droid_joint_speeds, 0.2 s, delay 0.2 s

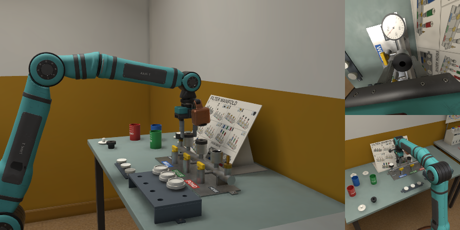R joints -5 13 87 0 79 88, 790 64 120, 0 1 -100, 99 13 1, 46. Camera 380 -1315 439, 24 96 -16, 97 -24 0

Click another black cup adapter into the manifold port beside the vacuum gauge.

[0.00, 0.00, 0.00, 0.00, 0.00, 0.00, 0.38]
